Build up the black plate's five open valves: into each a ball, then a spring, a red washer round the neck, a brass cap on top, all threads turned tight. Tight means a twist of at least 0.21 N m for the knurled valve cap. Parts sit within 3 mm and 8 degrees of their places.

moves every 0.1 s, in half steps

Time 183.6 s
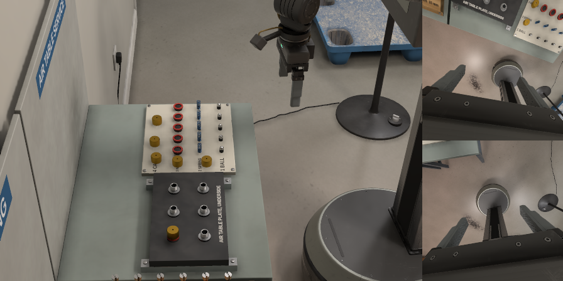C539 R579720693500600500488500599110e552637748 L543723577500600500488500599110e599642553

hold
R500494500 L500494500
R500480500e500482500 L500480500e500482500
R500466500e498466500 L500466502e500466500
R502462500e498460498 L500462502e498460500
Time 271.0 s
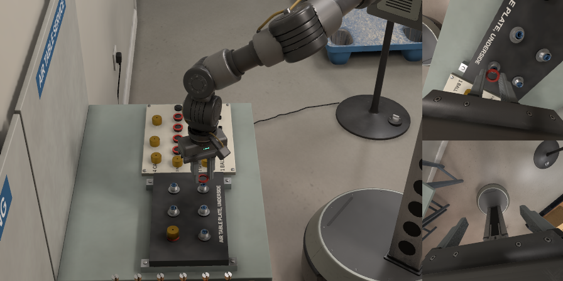C539 R606713747500600500561500579110e626630804 L495789574500600500407500464028e545683572

L502508484
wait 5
L500500502
hold
hold
hold
L500502502
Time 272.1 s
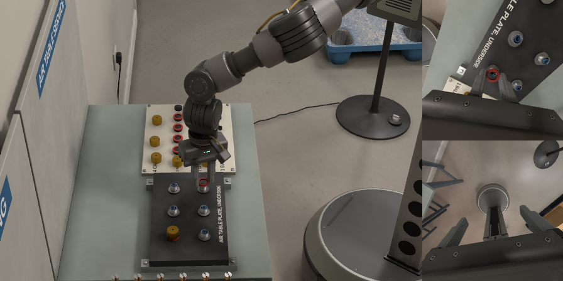C539 R606713747500600500561500579110e626630804 L495790573500600500407500464028e545683572

L500506500
L502510500
L502512500
L500512500
L500510500
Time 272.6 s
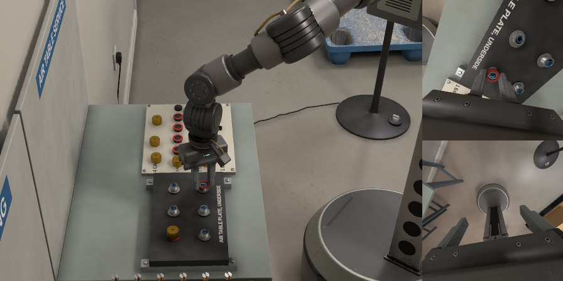C539 R606713747500600500561500579110e626630804 L495793573500600500407500464028e544684573

L500510500
L500510500
L500508500
L502504500
hold
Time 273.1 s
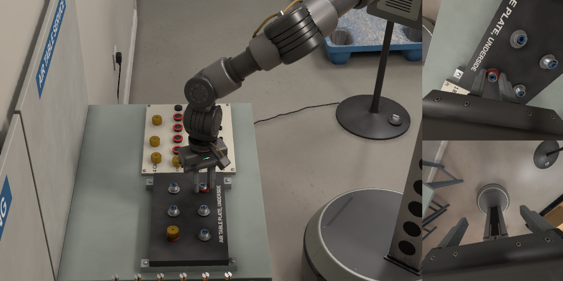C539 R606713747500600500561500579110e626630804 L495795573500600500407500464028e543685573

hold
hold
L500500500500500500514
hold
hold
hold
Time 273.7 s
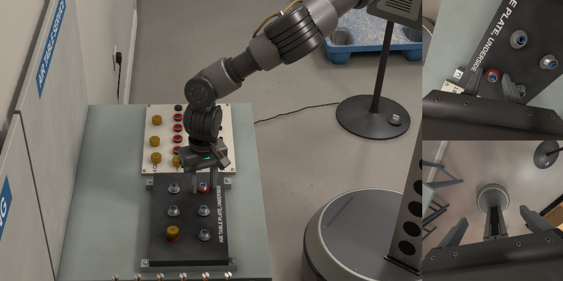C539 R606713747500600500561500579110e626630804 L495795572500600500407500464042e543685573

L500490500
L500476500
L500468508
L496468522
L492476546
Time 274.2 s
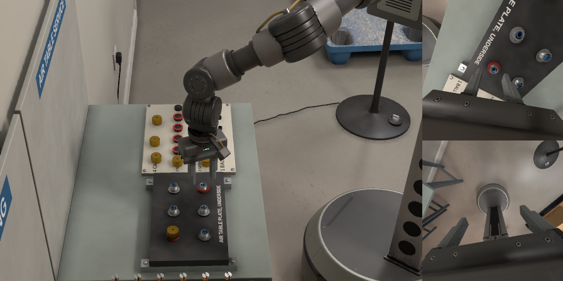C539 R606713747500600500561500579110e626630804 L494789575500600500407500464042e544683572

L485486572
L479494596
L477498606
L477500610
L477500610e456512546
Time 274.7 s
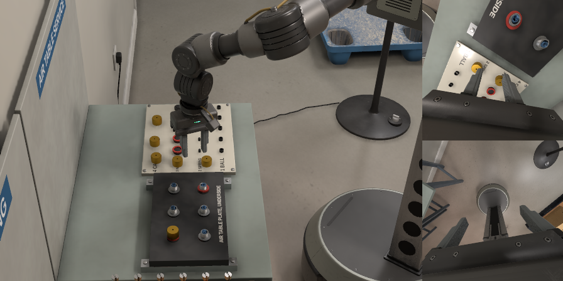C539 R606713747500600500561500579110e626630804 L488788601500600500407500464042e537686578

L479500610
L477498610
L479502610
L475502612
L477506610
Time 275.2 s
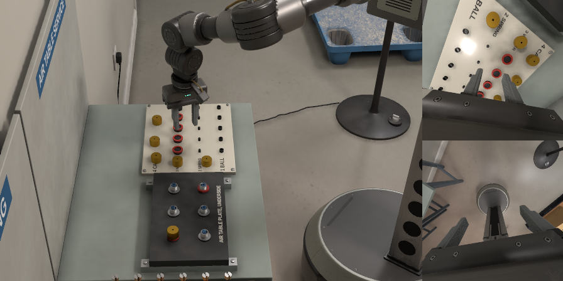C539 R606713747500600500561500579110e626630804 L482788630500600500407500464042e525690594

L477512610
L479520606
L481528596
L485536576
L490546548
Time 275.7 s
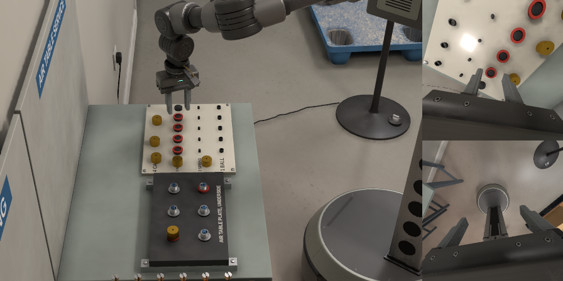C539 R606713747500600500561500579110e626630804 L477795654500600500407500464042e516697615

L496544522
L498536506
L500522500
hold
hold
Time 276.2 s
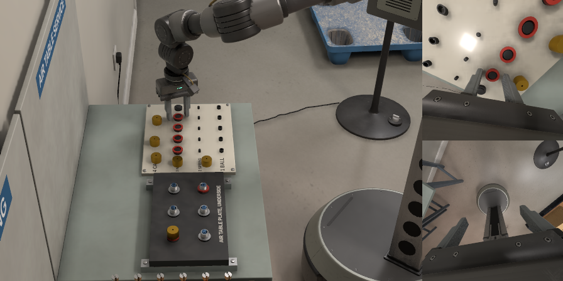C539 R606713747500600500561500579110e626630804 L476802656500600500407500464042e515701621

hold
hold
L500500498500500500484
hold
hold
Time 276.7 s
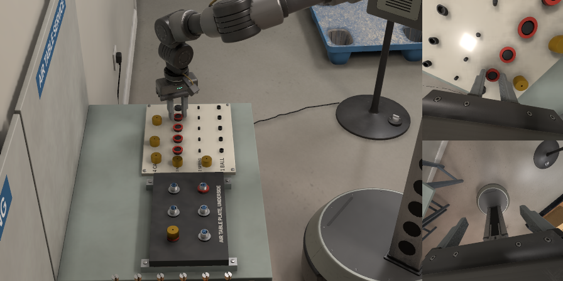C539 R606713747500600500561500579110e626630804 L476802656500600500407500464028e515701620

hold
L500496502
L500484500500500500497
L500468498
L502458482
L500452464
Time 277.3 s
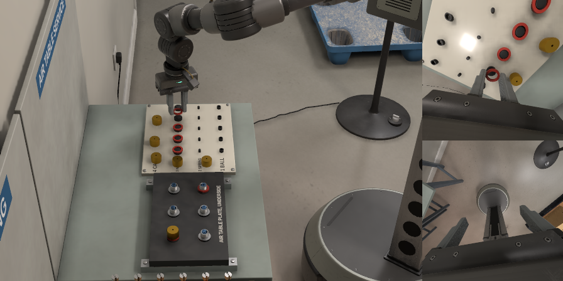C539 R606713747500600500561500579110e626630804 L476795653500600500407500464028e515698617

L501458436e513466446
L501466412
L501476394500500500500
L499484392
L499492392
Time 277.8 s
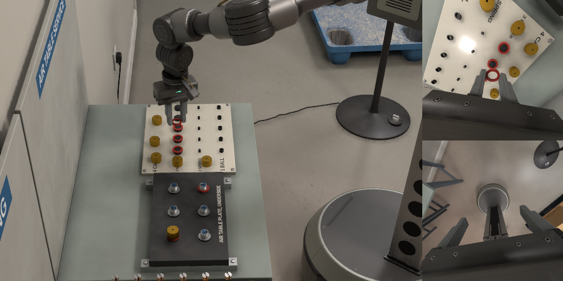C539 R606713747500600500561500579110e626630804 L476788629500600500407500464028e521691601

L499496392
L499498390
L499498392
L501500388
L499500390
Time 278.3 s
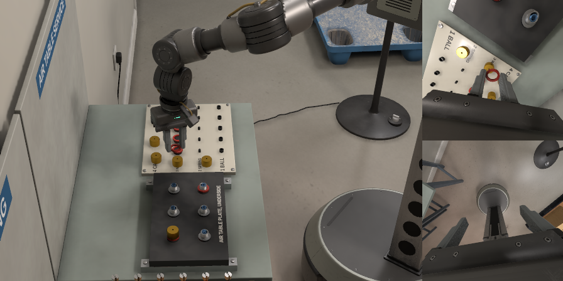C539 R606713747500600500561500579110e626630804 L476788600500600500407500464028e529689589

L499500390
L499500396
L499502404
L499504420
L501510446
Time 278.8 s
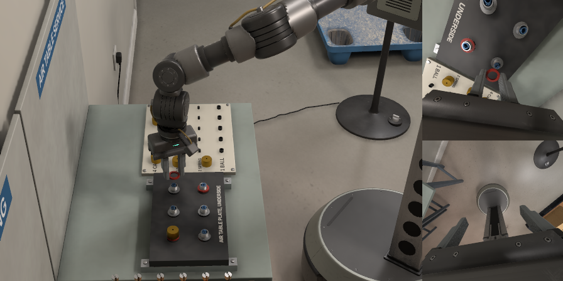C539 R606713747500600500561500579110e626630804 L477788575500600500407500464028e531690586

L500512466
hold
L500502498
hold
hold
L500502500
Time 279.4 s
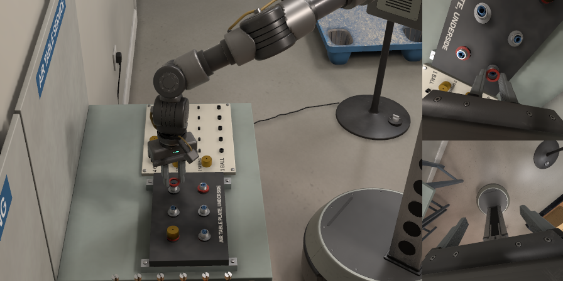C539 R606713747500600500561500579110e626630804 L476790572500600500407500464028e530692587

L500508500
L500512500
L502512500
L502510500
L500510500
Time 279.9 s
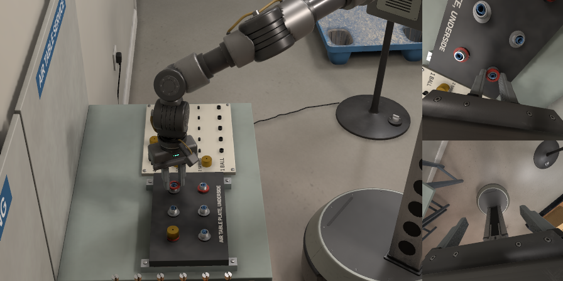C539 R606713747500600500561500579110e626630804 L477792572500600500407500464028e530693588

L500510500
L500512500
L500510500
hold
hold
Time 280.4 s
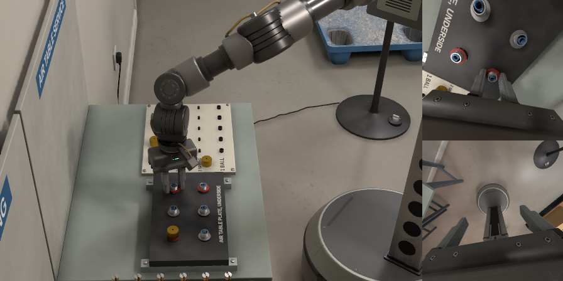C539 R606713747500600500561500579110e626630804 L476795572500600500407500464028e529695589

hold
L502498500500500500514
hold
hold
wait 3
L500492502
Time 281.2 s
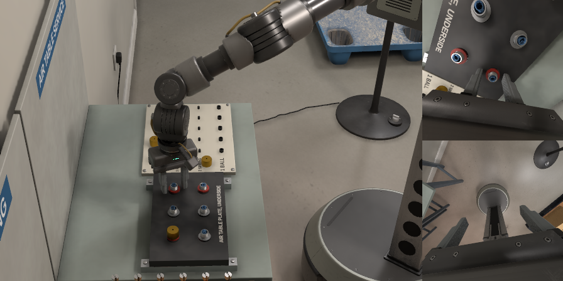C539 R606713747500600500561500579110e626630804 L477795572500600500407500464042e529695589

L500476502
L500466506
L502468518
L502476542
L501486572
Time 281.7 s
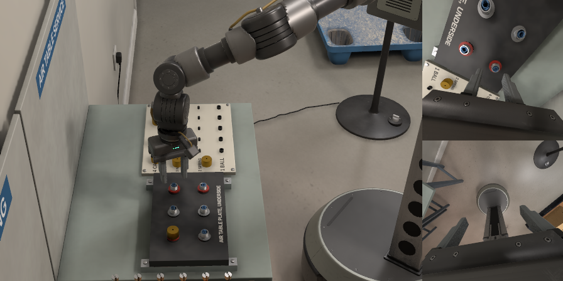C539 R606713747500600500561500579110e626630804 L477788576500600500407500464042e531690586

L501492594
L501498604
L501500610
L503500612e478494528
L501500612e474498536
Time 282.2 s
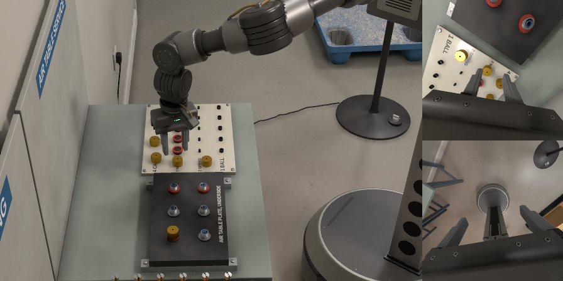C539 R606713747500600500561500579110e626630804 L477788603500600500407500464042e529689589

L501502612
L503508610
L501512610
L501520602
L503530594
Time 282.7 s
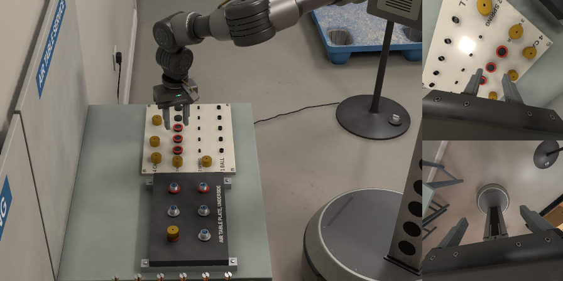C539 R606713747500600500561500579110e626630804 L477790632500600500407500464042e521692602

L501538574
L502544546
L502544522
L500534506
L500520500
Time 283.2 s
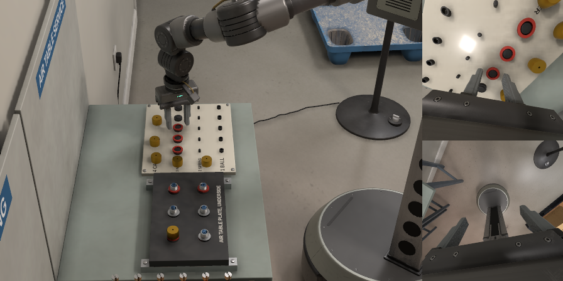C539 R606713747500600500561500579110e626630804 L477801643500600500407500464042e517699612

L502508500
hold
hold
hold
L498500498500500500484
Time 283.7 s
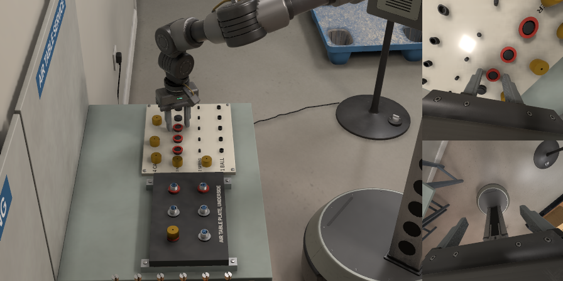C539 R606713747500600500561500579110e626630804 L477802644500600500407500464042e517699612

hold
L500500500
hold
hold
hold
L500490500500500500497
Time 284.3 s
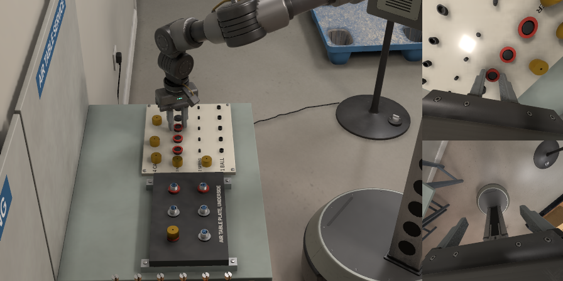C539 R606713747500600500561500579110e626630804 L477802643500600500407500464028e517699612

L500476500
L502462492
L506454476
L510456452
L517462424
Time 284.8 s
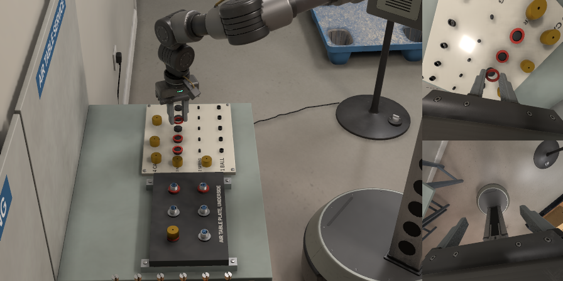C539 R606713747500600500561500579110e626630804 L478793639500600500407500464028e519694605

L519470406
L521480398
L521488396
L521492394
L521496394
